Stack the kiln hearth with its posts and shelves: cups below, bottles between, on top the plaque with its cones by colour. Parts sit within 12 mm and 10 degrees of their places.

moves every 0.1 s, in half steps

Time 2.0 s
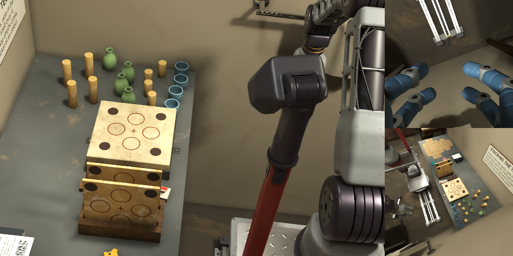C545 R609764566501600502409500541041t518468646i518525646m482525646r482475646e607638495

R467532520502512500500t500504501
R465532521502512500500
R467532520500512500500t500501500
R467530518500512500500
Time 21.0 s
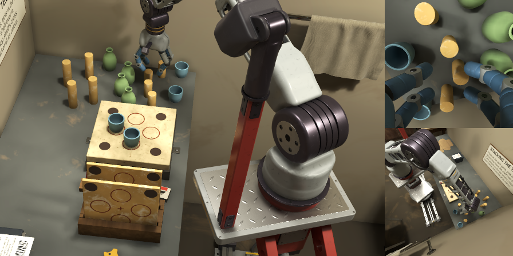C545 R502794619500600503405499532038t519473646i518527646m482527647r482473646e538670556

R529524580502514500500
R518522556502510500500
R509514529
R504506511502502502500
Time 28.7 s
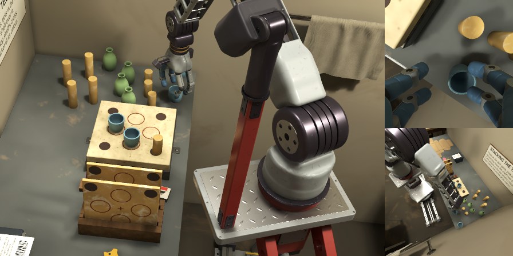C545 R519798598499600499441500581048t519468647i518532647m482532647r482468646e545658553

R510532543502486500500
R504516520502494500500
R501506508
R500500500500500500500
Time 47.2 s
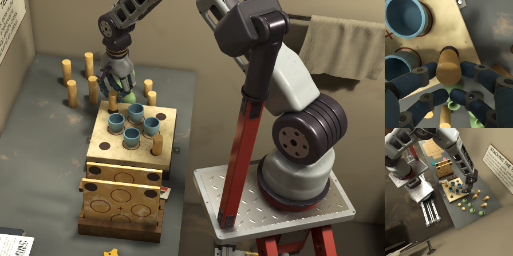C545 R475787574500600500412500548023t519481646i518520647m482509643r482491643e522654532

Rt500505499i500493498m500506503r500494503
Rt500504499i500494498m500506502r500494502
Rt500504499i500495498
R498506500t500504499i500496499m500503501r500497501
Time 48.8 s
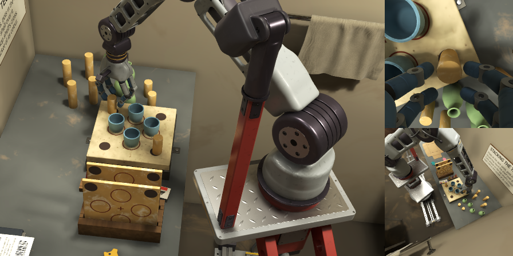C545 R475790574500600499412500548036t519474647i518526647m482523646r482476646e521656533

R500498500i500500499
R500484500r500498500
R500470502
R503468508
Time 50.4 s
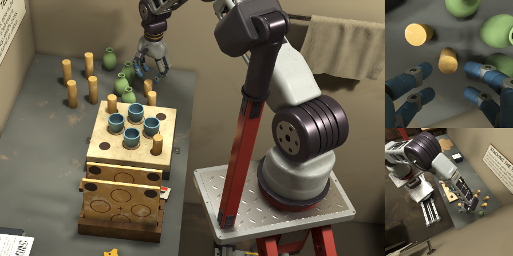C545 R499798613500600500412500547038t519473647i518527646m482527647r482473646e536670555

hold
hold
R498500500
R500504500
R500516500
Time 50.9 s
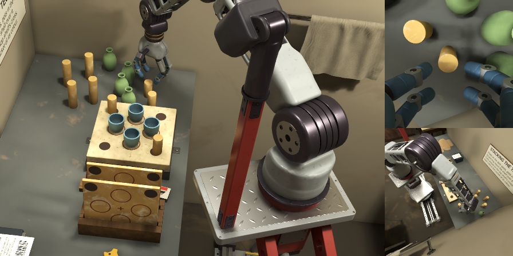C545 R500799613500600500412500548038t519473647i518527646m482527647r482473646e536671555

R500530500500500498500t500502500i500499500m500498500r500501500
R498540500t500505500i500496500m500495500r500504500
R500538500t500505500
R500524500t500505500i500496500m500495500r500504500
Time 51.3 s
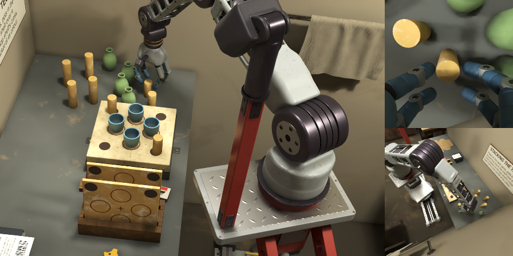C545 R500806613501600500412501548031t519477647i518524646m482523646r482476646e535676557

Rt500505500i500496500m500495500r500504500
Ri500496500r500504500
Rt500502499i500498499m500498499r500502499
R500498500t500507497i500489496m500490496r500509497
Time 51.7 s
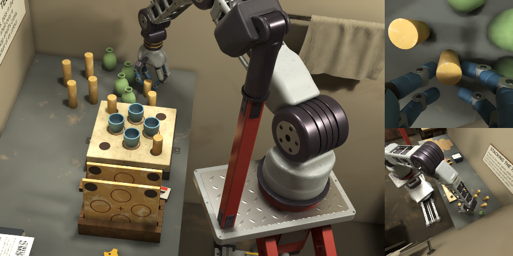C545 R500807613501600500412501547025t519480647i518522647m482519646r482480646e535677557

R500484500t500513495i500481493m500483493r500517494
R502464500t500515494i500478492m500482492r500519493
R503438493t500517493i500478491m500486494r500514494
R505420485t500515495i500480493m500494499r500506498
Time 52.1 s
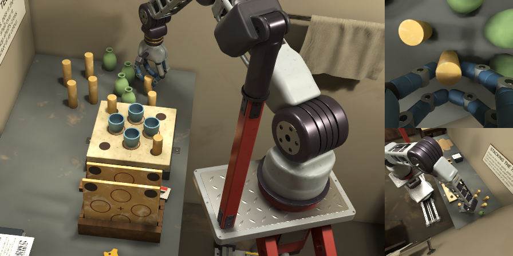C545 R500800613501600500412500548022t519481646i518519646m482505641r482493641e536672555

R508412466t500512496i500484495m500498500r500502500
R515420446500500500500t500510497i500486496m500500501r500500501
R520444423t500507498i500489497m500503502r500497501
R526468408t500506499i500492498m500506503r500495502
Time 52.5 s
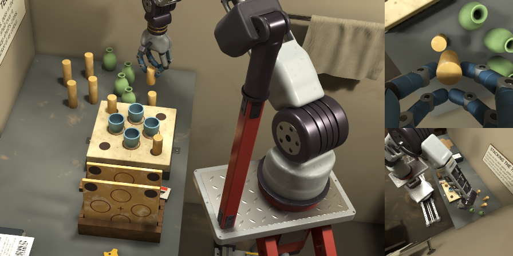C545 R503785603500600501412500548023t519481647i518520646m482506643r482492643e539655547

R528490397t500505499i500494499m500507503r500494502
R530502397t500504499i500495499m500506502r500494502
R529512401t500503499i500496499m500505501r500495502
R526516410t500502499i500496499m500504501r500496501
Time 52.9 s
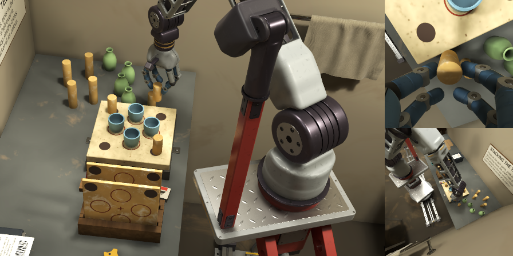C545 R509784582500600501412500548024t519481647i518521647m482514645r482485645e540644538

R520516431i500497499r500497501
R512514455m500502500r500497500
R504510479m500502500
Rt500502499i500497499
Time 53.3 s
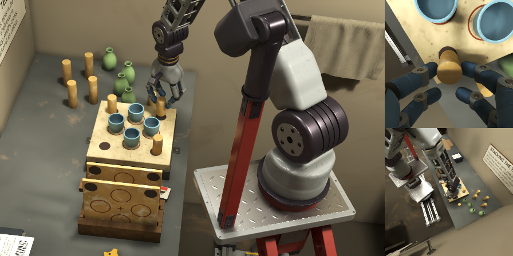C545 R511787572500600501412500547025t519481647i518521647m482517646r482482646e539642535

R500500500t500504498i500494498m500498499r500502499
Rt500507498i500490497m500494498r500506498
R500500500500500502500t500510497i500486496m500490497r500510497
R500506500t500511496i500483494m500489496r500512496
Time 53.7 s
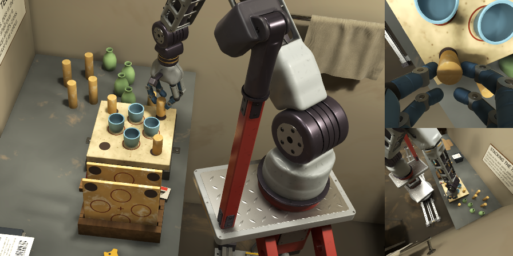C545 R511787572500600500412500548023t519482647i518521647m482512644r482486644e539642535

R502510500t500510497i500486495m500494498r500506498
R502512500t500507498i500489497m500501501r500499501
R502512500t500504498i500493498
R500508500500502500500t500502499i500498499m500501500r500499500
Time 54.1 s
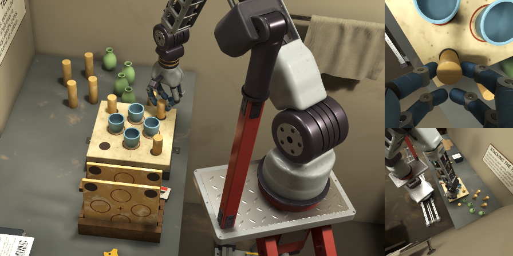C545 R512789572500600501412499547023t519481647i518520647m482508643r482491643e539643536

Rt500500499i500500499m500499499r500501499
Ri500501500m500499499r500501499
Rt500499500m500501500
Ri500501500r500499500
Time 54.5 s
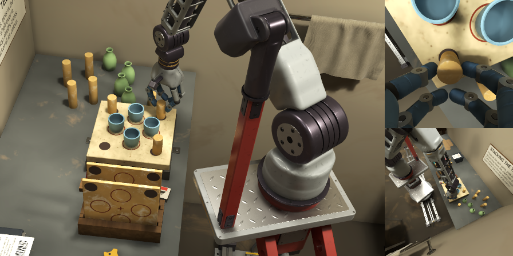C545 R512790572500600501412499548026t519480646i518523647m482508643r482491643e538644537

Rt500497500i500502500m500503500r500497500
Rt500494500i500506500m500511502r500489502
Ri500505500m500514503r500487503
Ri500502500m500513503r500488503
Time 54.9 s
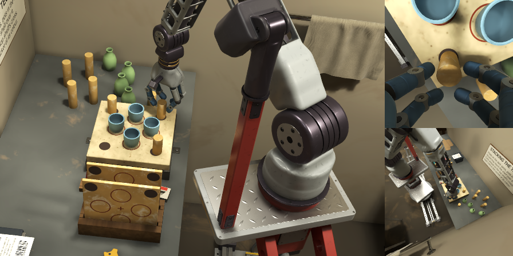C545 R512790572500600501412499548034t519476647i518526647m482514644r482485644e538643537

Ri500499500m500508502
R500488500m500505501r500496501
R500470500
R498458511500504500500r500498501
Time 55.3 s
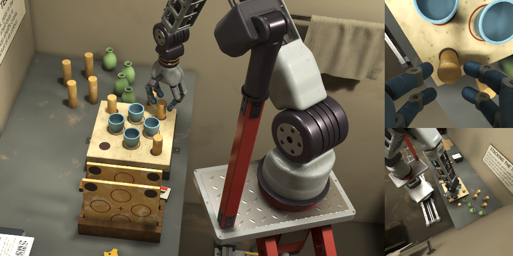C545 R512788572500600501412499548036t519474647i518526647m482525646r482476646e539642535

R494456523500508500500
R487468551500514500500r500499500
R480482577500520500500i500501500m500501500r500499500
R477510594498524498500t500499500
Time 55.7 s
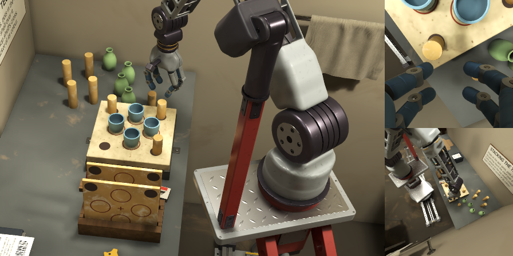C545 R509781581500600501417499556036t519474647i518526647m482526646r482474647e542641536

R477530594498526498500m500501500
R480556579500522500500
R486574555502514502500
R493574530502508500500
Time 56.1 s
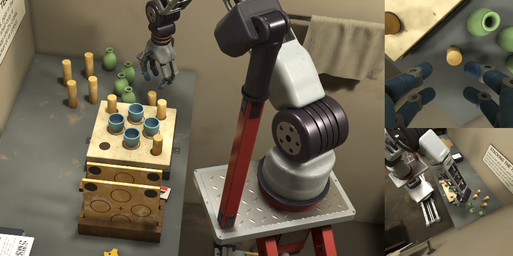C545 R505790597500600500426500568038t519473647i518527647m482527646r482474647e539655547

R498558513
R499532504
hold
R500502500500500502500
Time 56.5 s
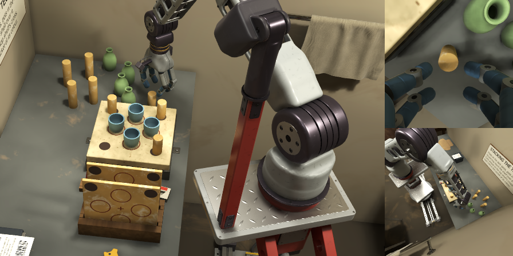C545 R505799599501600500428501569038t519473647i518527647m482527646r482474647e537662550

R500500498
hold
hold
hold
R500516500
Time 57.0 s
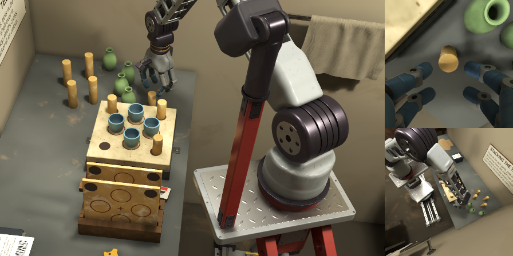C545 R505799599500600500428500569038t519473647i518527647m482527646r482474647e537661550

R500532498t500502500i500498500m500499500r500502500
R500542498t500505500i500495500m500495500r500505500
R500536500i500495500r500505500
R500524500t500505500i500495500m500495500r500505500
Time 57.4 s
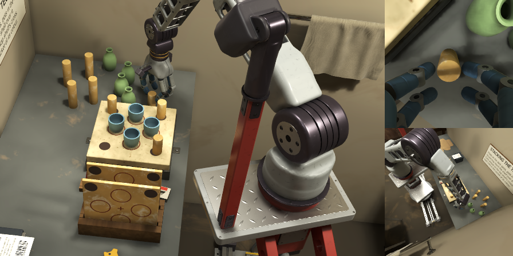C545 R505806599500600500428500569030t519477647i518523647m482523646r482477647e535667552

Rt500505500i500495500m500495500r500504500
Rt500504499i500493498m500494498r500506498
Rt500509497i500485495m500487496r500514495
R500498500t500515494i500478491m500481492r500520492
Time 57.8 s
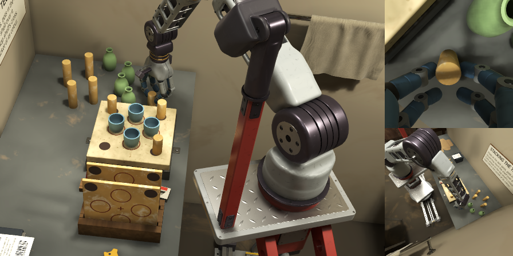C545 R505807599500600500428500569024t519480647i518520647m482517645r482483646e535667552

R500482500
R500458498i500480492m500491497r500509497
R497428492500502500500t500512496i500484494m500498500r500502500
R490406481500506500500t500510497i500487496m500500501r500499501
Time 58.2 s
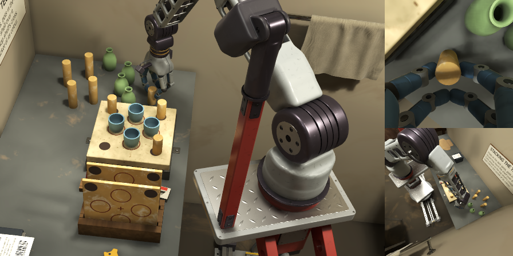C545 R505799598500600500428500569022t519481646i518519646m482507642r482494642e536661550

R481398463500512500500t500507498i500490497m500503501r500497501
R473406442500520498500t500506499i500492498m500505502r500495502
R463426421500528498500t500504499i500494498m500506502r500494502
R459444408500532500500i500495499m500506502r500494502
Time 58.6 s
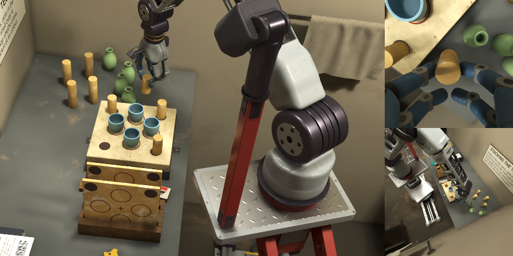C545 R499780587500600501438500578023t519480647i518519647m482511644r482490644e537646538

R455462400500534500500t500503499i500496499m500505502r500495502
R453470397498536500500i500497499m500504501
R450476395498536500500r500497501
R452476393498536500500t500502499
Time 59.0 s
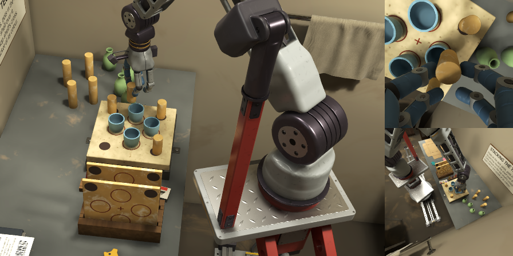C545 R490774566500600501459500591024t519480647i518520647m482516646r482485646e533638525

R452478393500536500500t500503499
R452484395500536500500t500504498i500494498m500498499r500502499
R453500399500536502500t500507498i500490497m500494498r500506498
R456524406498534502500t500508497i500488496m500493497r500508497
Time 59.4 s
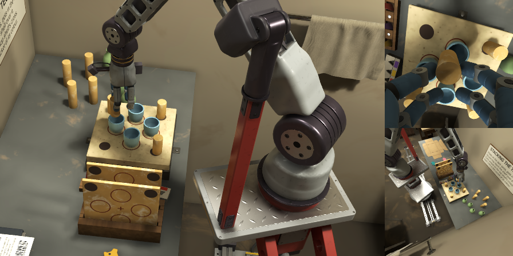C545 R480771545500600501483499599024t519480646i518520647m482515645r482486645e528634512

R466554427498526500500t500510497i500486495m500492497r500508497
R476576449498518500500t500509497i500487496m500496499r500504498
R487574474t500507498i500489497m500500501r500500501
R496554489t500506499i500491498m500503502r500497502
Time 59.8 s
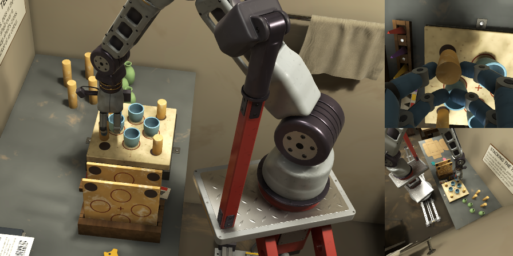C545 R475784533501600500497500600023t519481646i518520647m482509643r482492643e518641509

R500530498t500504499i500493498m500505502r500495502
R500512500500500500500t500504499i500495499m500505502r500495502
R500500500t500503499m500505502r500495502
Ri500496499m500504501r500496501
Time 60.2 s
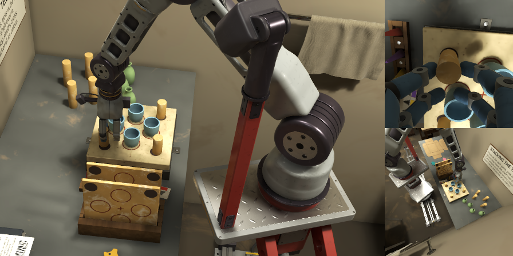C545 R475788533500600500497500600024t519480647i518520647m482513645r482487645e516643510

Rt500502499i500496499
Ri500497499m500502500r500498500
R500502502m500502500r500498500
R502510502r500499500
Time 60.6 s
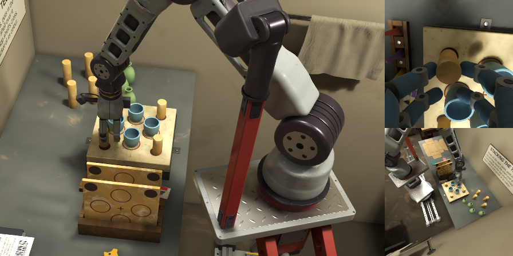C545 R475788533500600500497500600025t519480647i518521647m482517646r482484646e516643510

R502512502500502500500t500501499i500498499m500500501
R502508500t500499500i500499500m500499500r500501500
Ri500501500m500499500r500501500
Rt500499500m500501499r500499500
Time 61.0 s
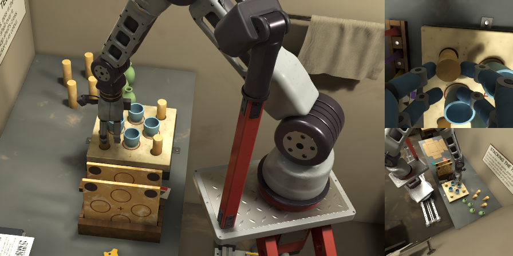C545 R475789533500600500498500600026t519479647i518521647m482517646r482484646e516644511

Rt500499500i500501500
Rt500498500i500502500m500502500r500498500
Rt500495500i500505500m500506500r500494500
Rt500496500m500507501r500492501
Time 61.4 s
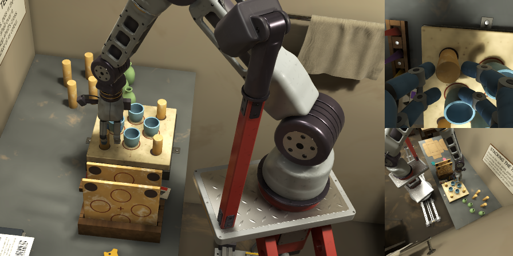C545 R475789533500600500498500600031t519476647i518523647m482520646r482481646e516644511

hold
hold
R500488500i500500499m500502500r500498500
R500474500
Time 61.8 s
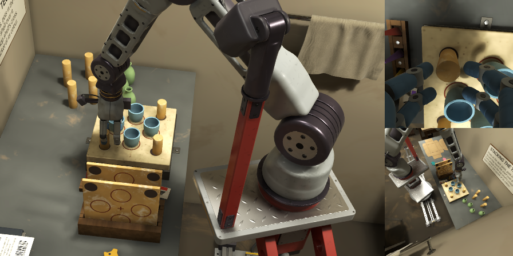C545 R475789533500600500498500600036t519474647i518526647m482525646r482475647e516644511

R499464492m500501500
R495462483
R489458461500498500500
R483452440500496500500t500502500i500499500m500499500r500501500
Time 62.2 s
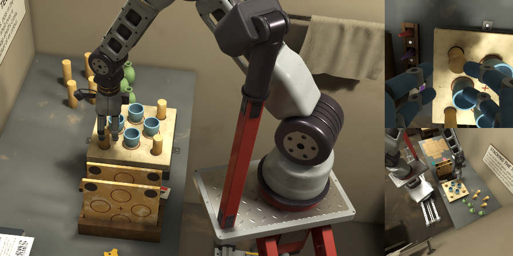C545 R474780528500600501497499600036t519474647i518526646m482526646r482474647e519639506

R479448420500496500500t500505500i500496500m500496500r500505500
R476446415500494500500t500503499i500497499m500498499r500503499
R474448411498494500500t500507498i500490498m500490498r500510498
R476450411498494500500t500502500i500499500m500499500r500502500
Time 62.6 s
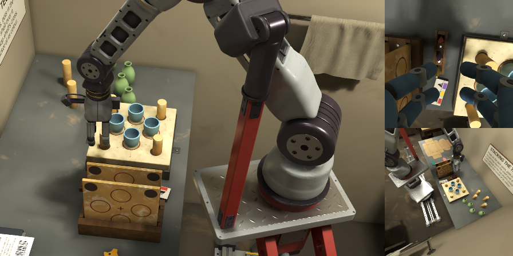C545 R469770513500600501493499600027t519479646i518521646m482522646r482479646e522631494

R476452415498494500500t500502500i500497500m500497500r500503500
R477454421t500498501i500502501m500502501r500497501
R482464436500496500500m500501501
R487474454
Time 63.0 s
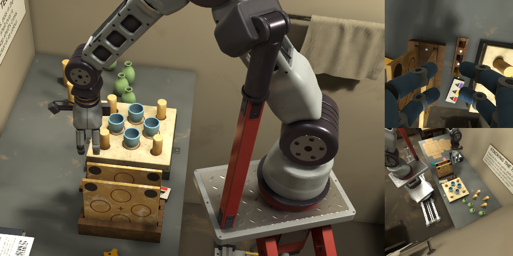C545 R465761496500600501490499599025t519479647i518521646m482521646r482479646e525627484

R491486475
R496494491498500500500
hold
hold
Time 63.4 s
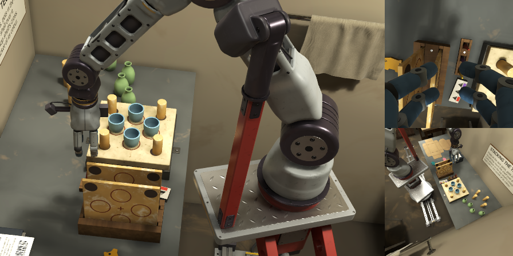C545 R464759494500600500490500599026t519479647i518521646m482521647r482479646e526626483

B499500500
B493503494
B480507483
B465512470
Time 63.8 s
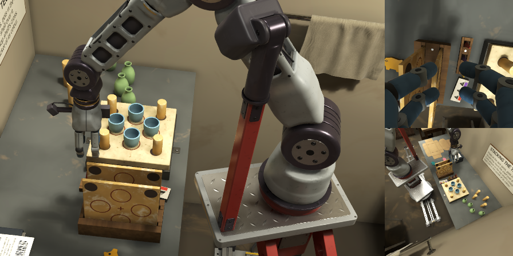C545 R466759493500600500492500600026t519479647i518521646m482521647r482479646e527626481

B453516460
B448517456
B449514458
B459509466
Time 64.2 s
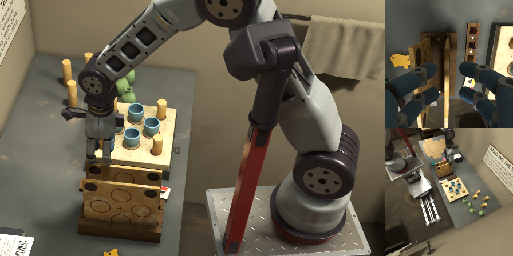C545 R475759487500600500504500600026t519479647i518521646m482521647r482479646e534626469

B474505478
hold
hold
hold
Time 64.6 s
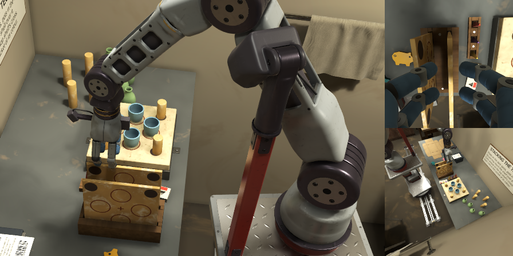C545 R477759486500600500507500600026t519479647i518521646m482521647r482479646e537626464

hold
hold
hold
R512506500
R524512500
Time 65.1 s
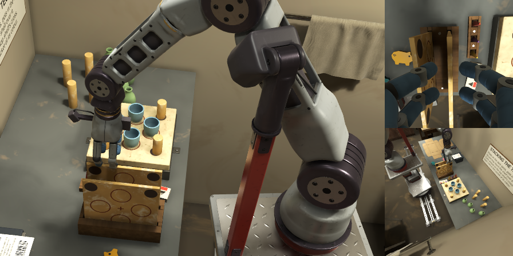C545 R479760486500600500507500600026t519479647i518521646m482521647r482479646e537626465

R540520499
R549526499t500502500i500499500m500498500r500501500
R545536500t500505500i500496500m500495500r500505500
R530544499m500495500
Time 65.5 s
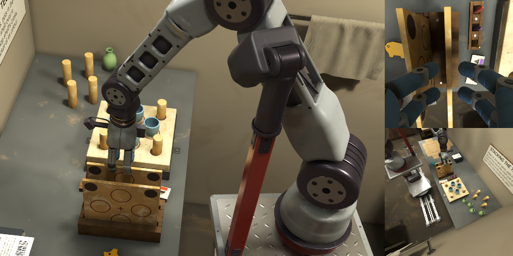C545 R487766486499600500507500600021t519482647i518519646m482518647r482481647e538625466

R514544499t500505500i500496500m500495500r500505500
R504536499t500505500i500496500m500495500r500505500
R500520500t500505500i500496500m500495500r500505500
Rt500505500i500496500m500495500r500505500
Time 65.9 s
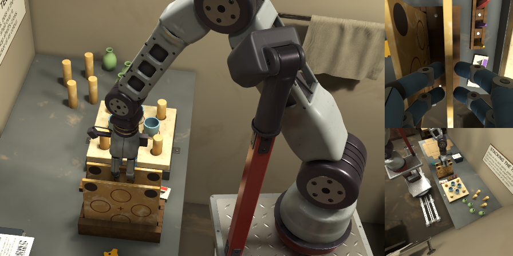C545 R488772486500600500507500600010t519488647i518514646m482513647r482487647e534629468

Rt500505500i500496500m500495500r500505500
Rt500505500i500496500m500495500r500505500
Rt499500500i500496501m500499500r500505500
Rt500506497i500493497m500491496r500508497
R500498500t500517491i500477488m500475486r500523487
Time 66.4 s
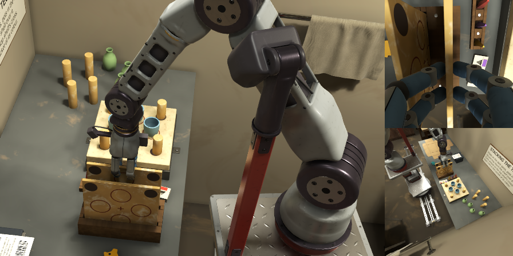C545 R488772486500600500507500600005t518490647i518511647m482511647r482490647e534629468

R500482500t500527484i500465476m500462475r500536475
R500460500t500529482i500462473m500459471r500539471
R500434500
R500418502498502500500
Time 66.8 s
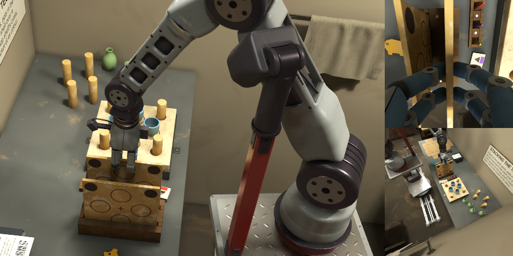C545 R488763486500600500507500600001t519493646i518510646m482509646r482492646e538625466

R500420512493508507500r500538473
R499436527486512515500
R499458539481516520500
R498474543480520524500
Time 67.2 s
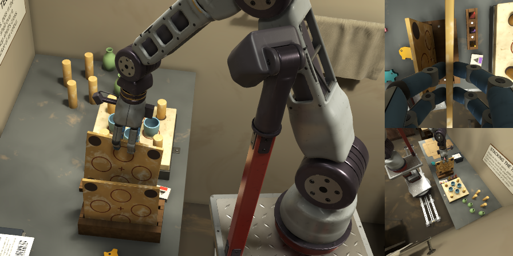C545 R488752491489599490515511598001t519493646i518510646m482509646r482492646e549619467

R498484545478522526500
R500490545476522527500
R500494545476522525500
R502496544478522524500
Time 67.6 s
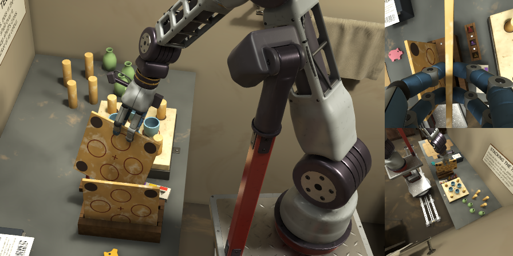C545 R487751500469593478527530592001t519493646i518510646m482509646r482492646e553619475

R504496544478522526500
R506498544476520527500
R506502544476520527500m500461473r500538472
R506504544476522527500
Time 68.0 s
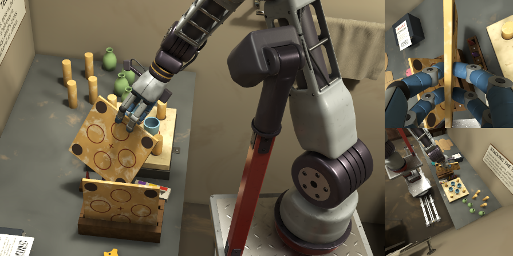C545 R487751507452583471532547582001t519493646i518510646m482509646r482492646e556622485

R510504541478522526500
R512506543479522528500
R515510540477522529500
R518514541476522527500
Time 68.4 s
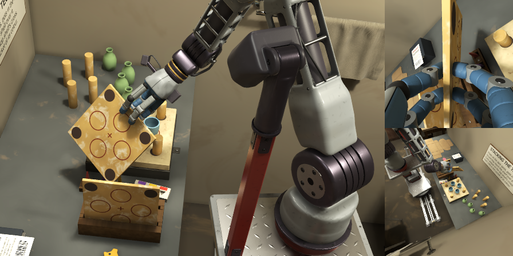C545 R489752517431565469533567567001t519492646i518510645m482509646r482491646e558628497

R517514540476520527500
R519514539476520527500
R521518539476522527500i500464475m500463475r500539471
R523520538477522529500
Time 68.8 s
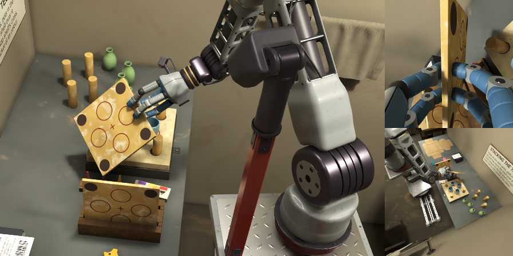C545 R493755525417547471529582550001t519492647i518509645m482508645r482491647e561637510

R526524540479522528500
R528526540479522528500
R527528538476520527500
R529530537476520527500
